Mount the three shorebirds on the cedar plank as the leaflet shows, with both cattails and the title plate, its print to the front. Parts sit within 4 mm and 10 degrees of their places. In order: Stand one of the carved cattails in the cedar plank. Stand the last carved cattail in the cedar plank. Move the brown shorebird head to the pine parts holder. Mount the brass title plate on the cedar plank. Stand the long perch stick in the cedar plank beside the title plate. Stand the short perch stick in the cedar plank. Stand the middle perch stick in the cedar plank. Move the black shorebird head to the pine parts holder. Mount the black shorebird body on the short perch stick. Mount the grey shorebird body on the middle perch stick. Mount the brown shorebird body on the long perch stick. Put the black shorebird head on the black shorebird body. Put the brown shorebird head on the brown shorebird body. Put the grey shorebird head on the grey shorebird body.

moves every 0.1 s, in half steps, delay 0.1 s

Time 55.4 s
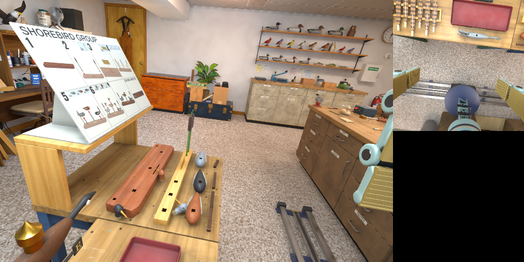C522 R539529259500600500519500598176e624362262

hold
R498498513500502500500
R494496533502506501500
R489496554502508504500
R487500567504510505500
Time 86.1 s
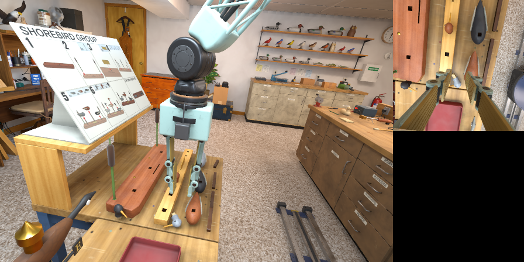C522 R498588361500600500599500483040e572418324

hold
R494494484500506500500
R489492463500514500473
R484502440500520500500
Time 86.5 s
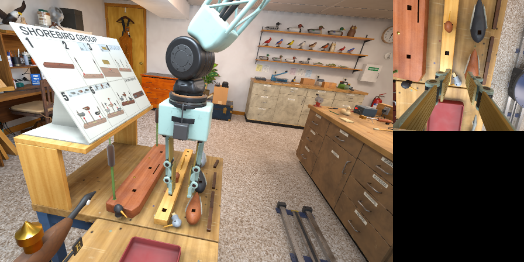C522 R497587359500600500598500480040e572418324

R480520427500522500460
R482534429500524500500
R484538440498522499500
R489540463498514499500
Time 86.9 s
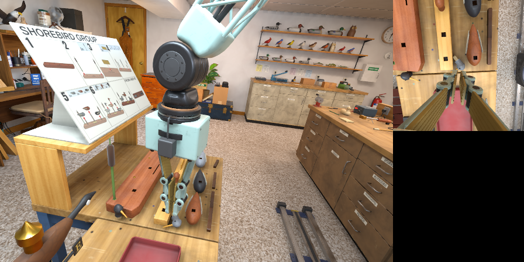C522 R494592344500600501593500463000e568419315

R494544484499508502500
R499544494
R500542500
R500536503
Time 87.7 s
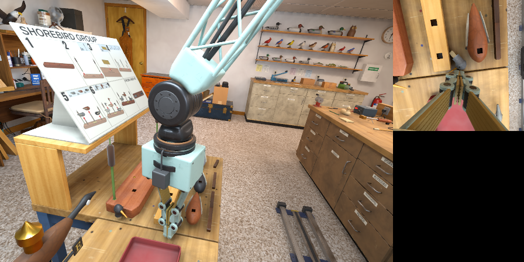C522 R493607342500600500591500458000e561429316

R509500521
R508500520
R509496519
R505482513
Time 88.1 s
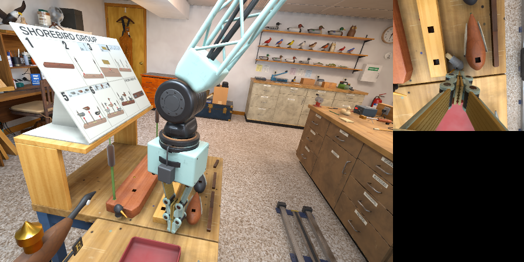C522 R495607346500600500591500458000e562429318

R501464506
R500454500
R501452498500500500540
R501454498
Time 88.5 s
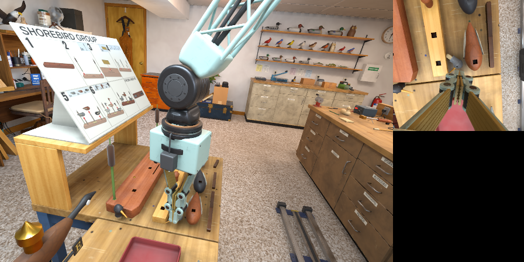C522 R496598347499600500591501458000e566422318

R500458500
R500476500
hold
hold
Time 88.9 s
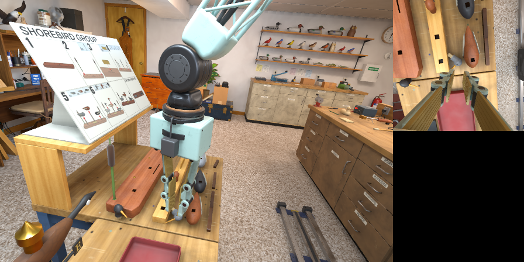C522 R496592347499600500591501458031e568419317

hold
hold
R500500500504490498500
R500500500508478496500
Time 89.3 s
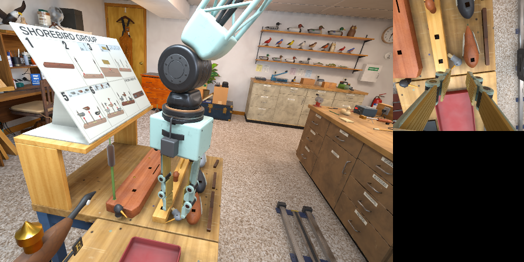C522 R496592347500600500591500459040e568419317

R498498499512468496500
R498498499515458496500
R500498497519448494500
R500498500522444493497
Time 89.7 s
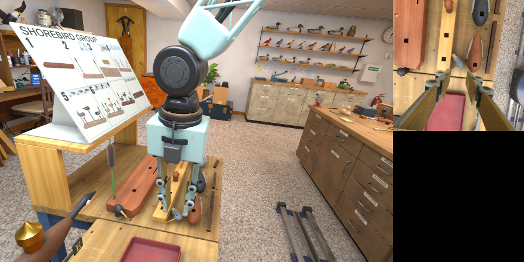C522 R496591347502600510599500486040e567418313

R498498499523440492500
R500498497525438493500
R498500496525440493495
R500498497523440492491
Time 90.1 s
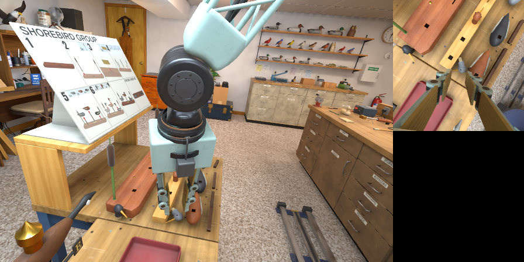C522 R495591347498597526595494531034e566416305

R498498499523442492500
R498498499522444493495
R498498499521448495500
R498500499518452495500
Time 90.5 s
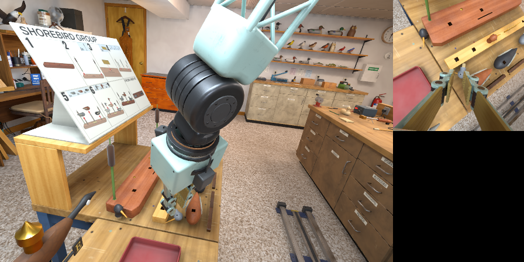C522 R495591347487591539569479570023e566413298

R500500497516454494496
R500498497516456494500
R498500499516456494500
R498500499516456494497
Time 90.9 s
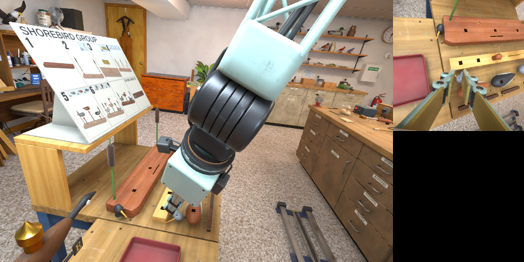C522 R495591346478587544544469584019e566412296

R498500499515458496500
R498498499515458496500
R498498499515456496500
R498500499516452494500
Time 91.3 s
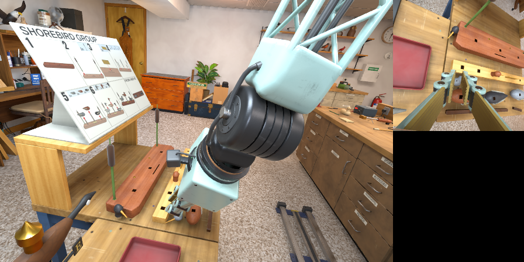C522 R495591346467583544513457590016e567411297

R498500499518452495500
R498500496515454496500
R497500498515456496500
R498500499512464496500
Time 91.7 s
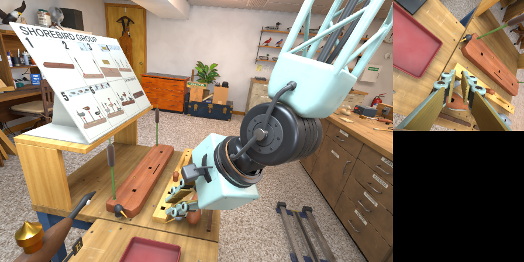C522 R495591345453579540477445580016e568411301

R498502499507474497500
R500500500503488500500
hold
hold
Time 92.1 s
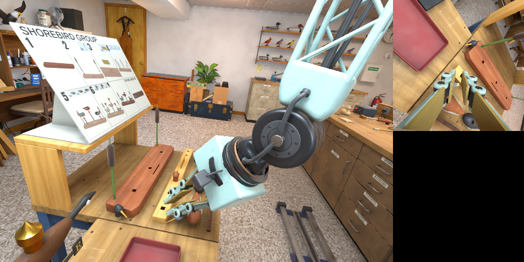C522 R494591345450578537467443575016e569412304

hold
hold
hold
R500500500495508497500
R497500500487516494500
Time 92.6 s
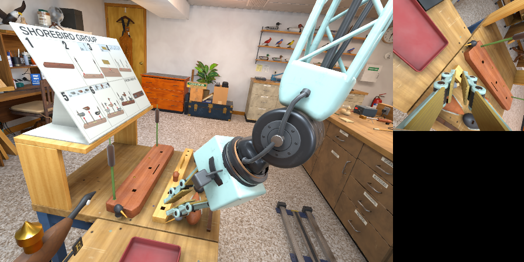C522 R494591345451579537468444577016e569411303

R498502499486520492500
R498502499486522492500
R497502498486522492494
R498502499486518492500
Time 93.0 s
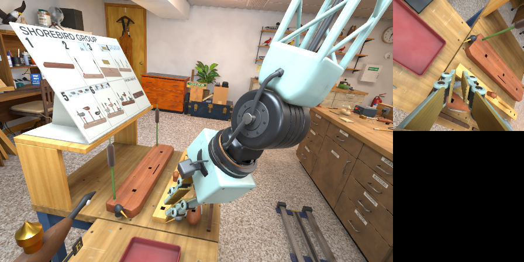C522 R494591345461585535479454586015e570410302

R500504497489514495500
R500504500492512494500
R498502499493512495500
R500502500492512497500
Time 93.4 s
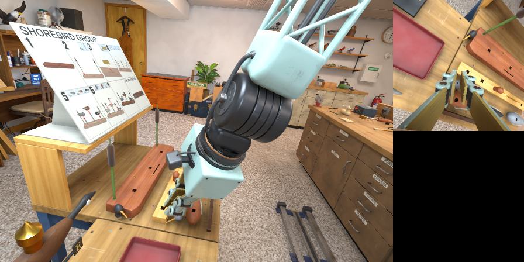C522 R493592345468589533485461591010e570410302

R500502500491512496500
R497502500491512496500
R498502499491512496500
R500502500492512497490
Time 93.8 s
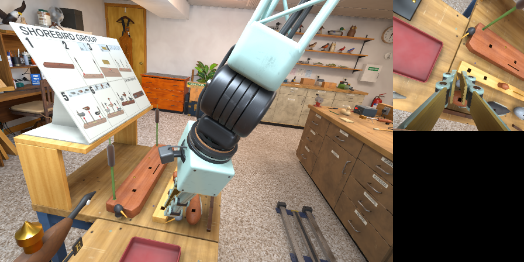C522 R493592345474592529494468595010e569411303

R502502501491512496500
R500504500492512494500
R498504499491514496500
R500504497491514496500
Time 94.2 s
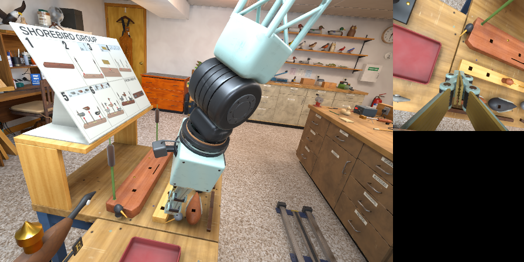C522 R493593345479594526502474597000e569412304

R500502500491514496500
R498504499489512495500
R498504499489512495500
R500504497487518494500
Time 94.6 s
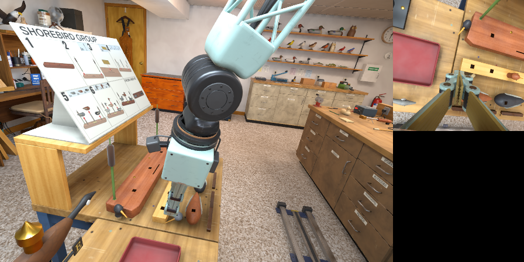C522 R493593345485597521510480598000e568413306

R498504499481526492500
R498508499478532489500
R498508499478532489500
R497508498478528489500
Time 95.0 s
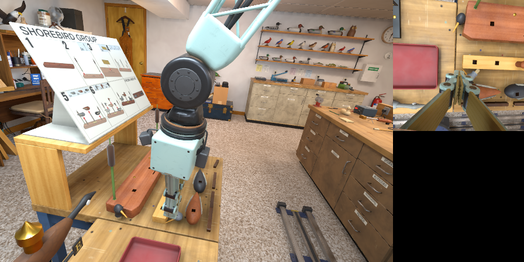C522 R493595344496600509532493595000e566419311

R498516499483520493500
R500528500490512498500
R500536500496506499500
R500538503
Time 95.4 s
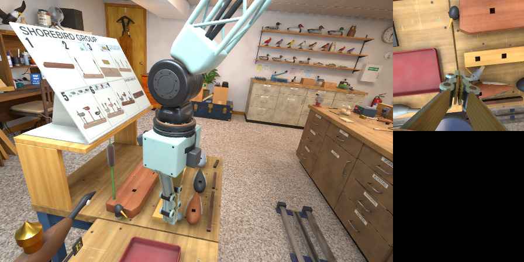C522 R492599344500600500542500591000e564424315

R502538504
R503532507
R505516511
R508506516
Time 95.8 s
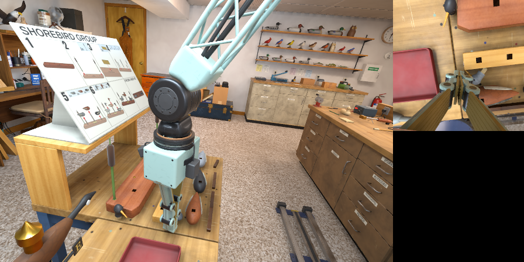C522 R493607345501600500542500591000e561430318

R509500519
R509500519
R511500520
R509498519
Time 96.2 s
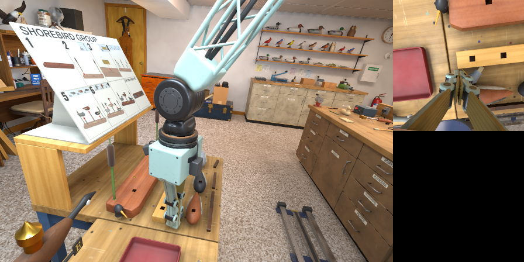C522 R495607349500600500542500591000e562430320

R506484512
R502466504
R500454500
R498452499500500500540
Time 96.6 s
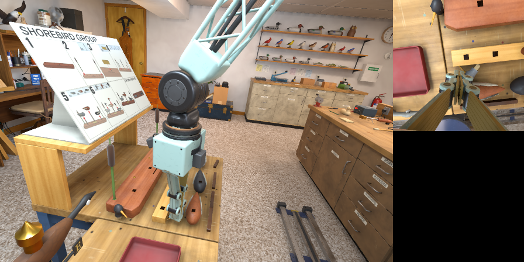C522 R496602351500600500542500591000e564427321

R498454499
R500456500
R500474500
R500492500
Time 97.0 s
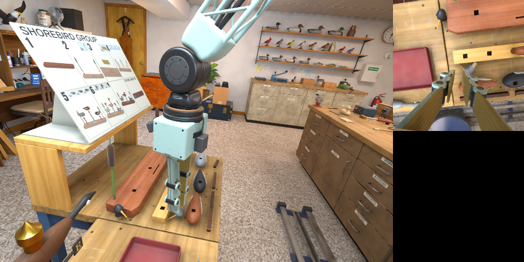C522 R496591351500600500542500591035e569420319

hold
hold
hold
hold
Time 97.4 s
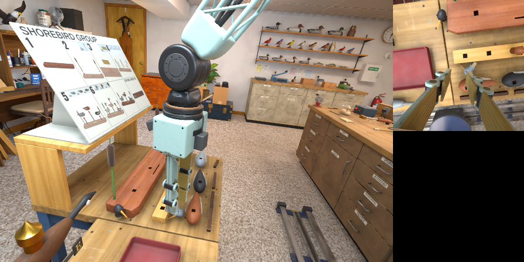C522 R495592351500600500542500591040e568420319

hold
hold
hold
hold
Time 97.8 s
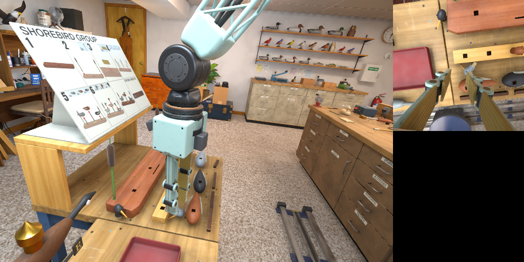C522 R496592351500600500542500591040e568420319

hold
hold
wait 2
R500494514500490500500
R499488529500476500500
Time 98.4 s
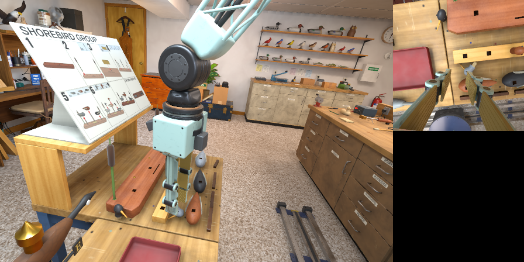C522 R496591351500600500541500591040e568420319

R502486543500466500500
R502488553500460500500
R500488569500450500500
R502490580500442500493
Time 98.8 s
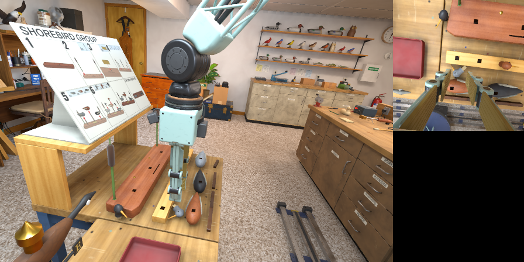C522 R496588362500600500514500599040e570420324

R504492588502438501500
R502494592502434501488
R502496592502434501500
R502498592502434501492
